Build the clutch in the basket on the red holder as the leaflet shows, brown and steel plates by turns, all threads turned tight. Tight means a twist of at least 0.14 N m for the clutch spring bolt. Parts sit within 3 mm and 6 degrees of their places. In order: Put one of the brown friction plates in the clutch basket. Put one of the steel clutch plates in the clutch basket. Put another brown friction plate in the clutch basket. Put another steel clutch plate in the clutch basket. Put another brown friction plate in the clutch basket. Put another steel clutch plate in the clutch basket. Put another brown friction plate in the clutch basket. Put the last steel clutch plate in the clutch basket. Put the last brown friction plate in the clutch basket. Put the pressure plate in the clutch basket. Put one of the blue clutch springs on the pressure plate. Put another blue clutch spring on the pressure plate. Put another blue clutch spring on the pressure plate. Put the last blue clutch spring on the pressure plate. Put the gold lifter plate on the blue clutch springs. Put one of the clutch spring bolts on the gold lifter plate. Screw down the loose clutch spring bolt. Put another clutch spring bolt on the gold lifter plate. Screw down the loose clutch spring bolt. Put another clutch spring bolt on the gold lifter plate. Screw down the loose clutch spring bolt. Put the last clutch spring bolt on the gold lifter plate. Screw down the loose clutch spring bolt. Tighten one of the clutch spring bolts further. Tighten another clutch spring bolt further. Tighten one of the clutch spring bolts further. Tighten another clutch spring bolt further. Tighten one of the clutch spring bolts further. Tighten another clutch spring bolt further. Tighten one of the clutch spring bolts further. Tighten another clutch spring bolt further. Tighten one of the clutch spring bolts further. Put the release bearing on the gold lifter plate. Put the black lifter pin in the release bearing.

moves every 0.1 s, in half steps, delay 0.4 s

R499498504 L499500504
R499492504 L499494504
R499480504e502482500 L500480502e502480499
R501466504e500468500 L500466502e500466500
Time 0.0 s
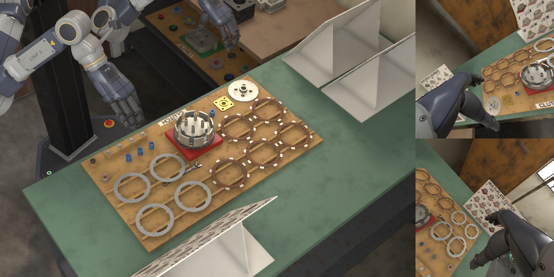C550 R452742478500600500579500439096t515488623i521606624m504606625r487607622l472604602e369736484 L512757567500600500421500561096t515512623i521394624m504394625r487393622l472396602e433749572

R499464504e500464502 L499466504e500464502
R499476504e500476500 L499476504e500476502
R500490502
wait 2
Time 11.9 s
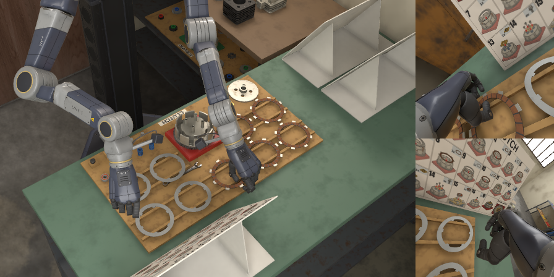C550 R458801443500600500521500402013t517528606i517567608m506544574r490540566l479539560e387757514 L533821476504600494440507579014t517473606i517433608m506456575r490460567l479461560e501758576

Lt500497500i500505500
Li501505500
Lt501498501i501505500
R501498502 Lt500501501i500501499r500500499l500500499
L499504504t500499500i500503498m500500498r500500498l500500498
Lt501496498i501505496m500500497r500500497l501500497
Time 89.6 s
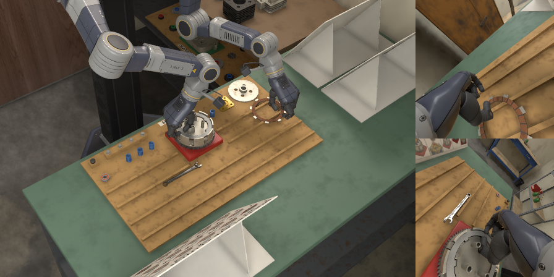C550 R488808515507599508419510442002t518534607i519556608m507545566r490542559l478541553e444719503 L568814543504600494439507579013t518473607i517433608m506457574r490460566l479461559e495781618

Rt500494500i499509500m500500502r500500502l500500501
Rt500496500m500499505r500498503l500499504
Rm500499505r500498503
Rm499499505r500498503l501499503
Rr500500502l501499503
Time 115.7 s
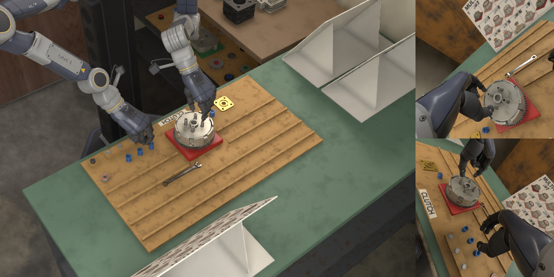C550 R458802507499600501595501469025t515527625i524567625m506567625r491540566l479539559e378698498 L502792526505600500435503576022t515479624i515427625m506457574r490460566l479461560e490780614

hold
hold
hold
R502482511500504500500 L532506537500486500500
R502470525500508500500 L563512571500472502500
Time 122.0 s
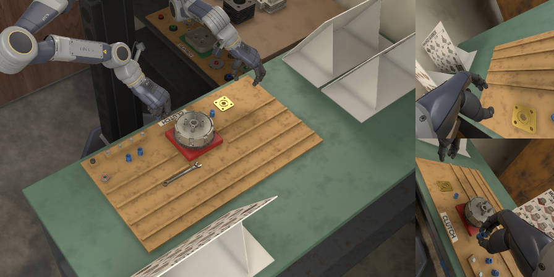C550 R469797526500600500594500465008t515537624i524561626m506557625r490543556l478542551e388709494 L540800569500600500403500522049t515483624i524421626m506418626r490460566l479461560e487781642

R566504473500484500500i498491497 Lt501494499i500505499m500501499r500500499l500500499
R548508481499488498500 Lt500499500i500502500m500502500r499500500l500499500
R523506491t502511496 Lt500495499i499503499m500504499r500500499l500500499
Lt500501500i500498500m500501500r500500501l500500501
R498500501
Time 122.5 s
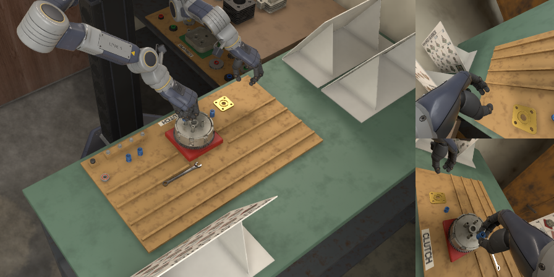C550 R490790518499600500598501481007t515537624i524561625m506556625r490543556l478542551e409691494 L540800569500600500403500522029t515475624i524432626m506432625r490460566l479461560e487781642

L500498502t500502501
hold
hold
R494506501499500496500
R492512500498500491500
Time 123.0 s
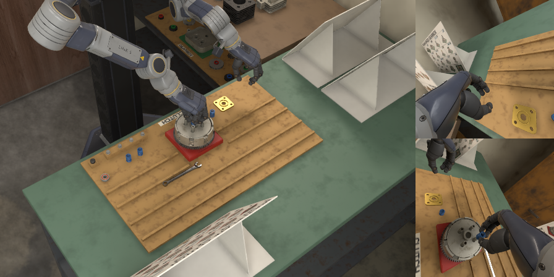C550 R497791516500600500599500486007t515537624i524561625m506556625r490543556l478542551e416689495 L540800569500600500403500522024t515472624i524434625m506434625r490460566l478461560e487781642

R492516498
R496516499
R500510500
R500504502500500500500
hold
hold
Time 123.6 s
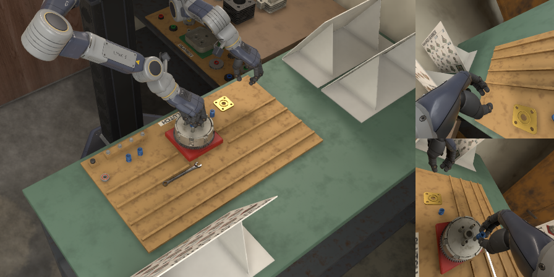C550 R496794515504600499599496486007t515537624i524561625m506556625r490543556l478542551e411697493 L540800569500600500403500522025t515473624i524433625m506434625r490460567l478461560e487781642

hold
hold
hold
hold
hold
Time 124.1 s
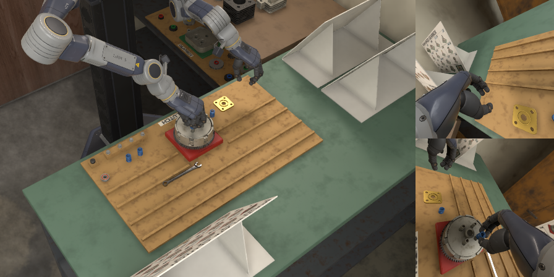C550 R496795515504600499599495486007t515537624i524561625m506556625r490543556l478542551e410698493 L540800569500600500403500522025t515473624i524433625m506434625r490460567l478461560e487781642

R498506501
R498514501
R498518501
R498518501
R498512501
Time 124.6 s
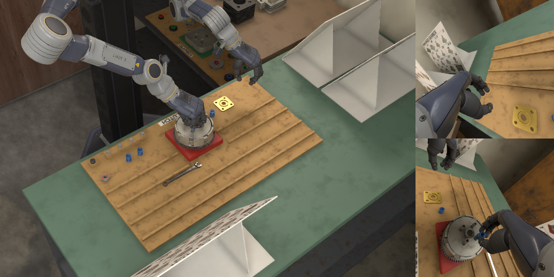C550 R496795515504600499599495486007t515537624i524561625m506556625r490543556l478542551e410698493 L540800569500600500403500522025t515473624i524433625m506434625r490460567l478461560e487781642

hold
hold
hold
Rt501505499i499495499m500499500
Rt500499500i500499500m500499500
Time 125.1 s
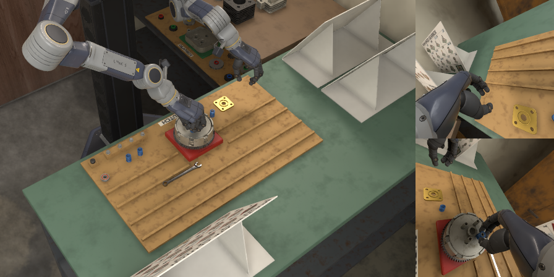C550 R496799515504600499599495486007t515537624i524561625m506556625r490543556l478542551e410703492 L540800569500600500403500522025t515473624i524433625m506434625r490460567l478461560e487781642

Rt500498500i500501500m500501500
Rt500497500i500502500m500503500
Rt500496500i500503500m500504500
Rt500494500i500505500m500508500r500499502l500499501
Rm500507500r500500504l501498505
Rt500496500i499501499r500499504l500499504
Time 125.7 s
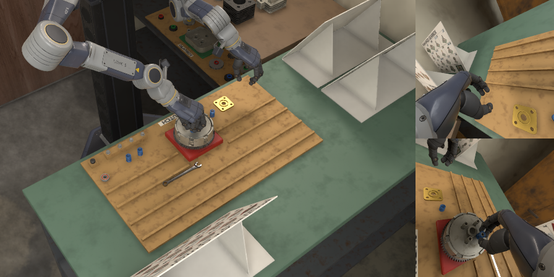C550 R496799515504600499599496486010t515535624i524563626m506557625r490543556l478542551e410703492 L540800569500600500403500522025t515473624i524433625m506434625r490460567l478461560e487781642

Ri499498499m500501500l501498504
Ri500498500r500497504l500499504
R500498502r500498504l501499504
Rr500499505
Rr500500502
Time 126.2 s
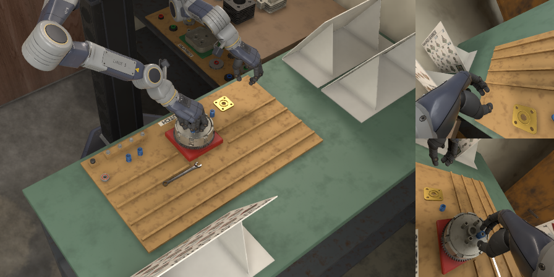C550 R495799515504600499599496486023t515529624i524568625m506566625r490542560l478540555e410703492 L540800569500600500403500522025t515473624i524433625m506434625r490460567l478461560e487781642

Rr500500502l500500501
hold
R498484501t500499500i500501500m500501500 L487502493
R496460501500502500500e505454505 L464506477
R474450490500516500500e472454504 L442510459
R438460477500540500500e427490503 L427514445
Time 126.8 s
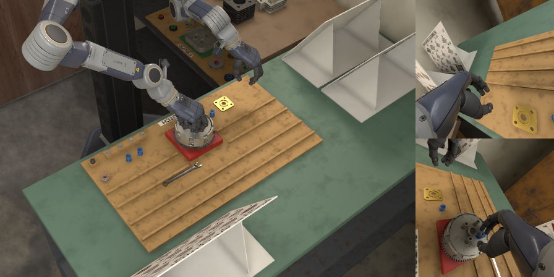C550 R496799515504600499599496486023t515528624i524566625m506566625r490540566l479539559e410703492 L540800569500600500403500522025t515473624i524433625m506434625r490460567l478461560e487781642

R408480464501558502500 L416516439
R395498458501566502500 L414518438
R393508456501568502500e405546520 L428522450
R395516458501570502500e416540523 L452528468
R395520458501570502500e425538529 L477524484e501500488
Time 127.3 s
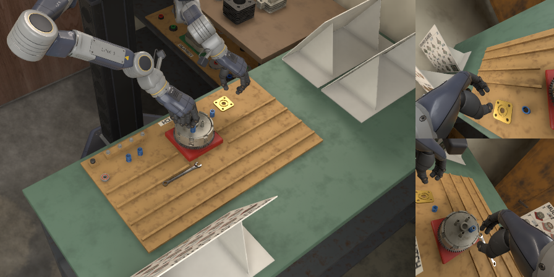C550 R486790511504600498594496466025t515527624i524567625m506567625r490540566l479539560e402697493 L527803559500600500403500522025t515473624i524433625m506434625r490460567l478461560e489782638

R395522458501570502500e432536533 L493512496e497500495
R395524458501570502500e439530533
R393524458501568502500e444526536
R401522460501564502500e457524533
R417518468501554502500e467518527
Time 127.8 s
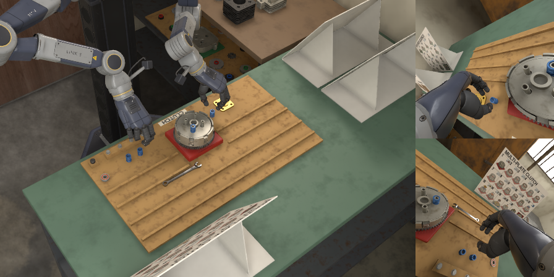C550 R460793499502600499559498419025t515527624i524567625m506567625r490540566l479539560e376708499 L513809548501600500402500522025t515473624i524433625m506434625r490460567l478461560e491782629

R445512479501536502500e479512518
R477504492500516502500e492506506
Re502502499
hold
hold
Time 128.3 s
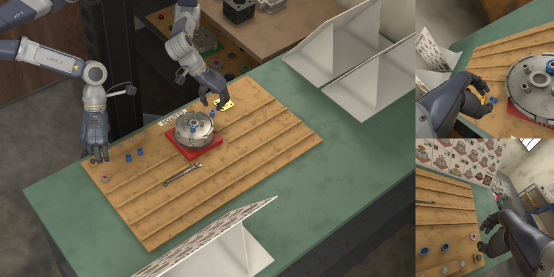C550 R433799488501600500502500400025t515527624i524567625m506567625r490540566l479539560e361714508 L512809548500600500403500522025t515473624i524433625m506434625r490460567l478461560e490782629

hold
L500518500
L502536499
L502536500
L501528502
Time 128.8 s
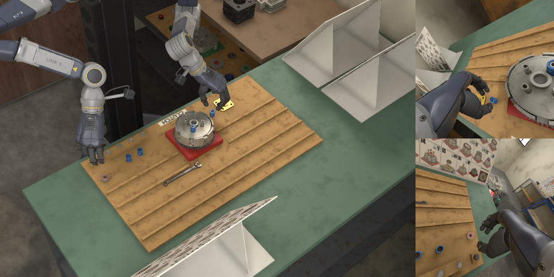C550 R430800487500600500495500400025t515527624i524567625m506567625r490540566l479539560e360715509 L513809548500600500403500522025t515473624i524433625m506434625r490460567l478461560e490782629

L501516504
hold
hold
hold
hold
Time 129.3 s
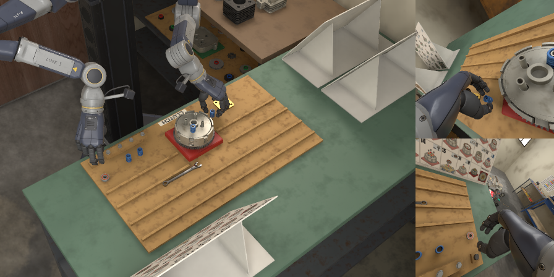C550 R430800487500600500495500400025t515527624i524567625m506567625r490540566l479539560e360715509 L513816548500600500403500522025t515473624i524433625m506434625r490460567l478461560e491782631

hold
Lt500495500i500504500m500504500
hold
Lt500495500i500505500m500504500
Lt500495500i500505500m500504500
Lt500496500i500505500m500504500
Lt500496500i500505500m500504500
Lt500501500i500505500m500499500
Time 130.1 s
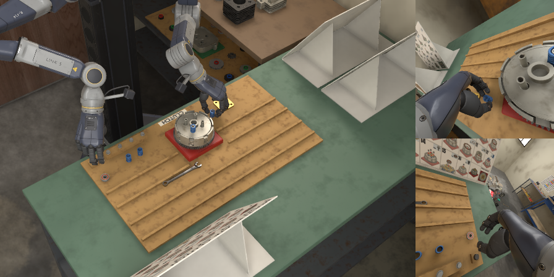C550 R430800487500600500495500400025t515527624i524567625m506567625r490540566l479539560e360715509 L513817548500600500403500522018t515469624i524437625m506437625r490460567l478461560e491782631

Lt500496499i500501500m500501500r500500499
Lt500491497i499502498m500504498r500500498l501500498
Lt501486496i499503498m500506498r500500497l501500497
Lt501490497m499505498r500500497
Lr500500497l501500497
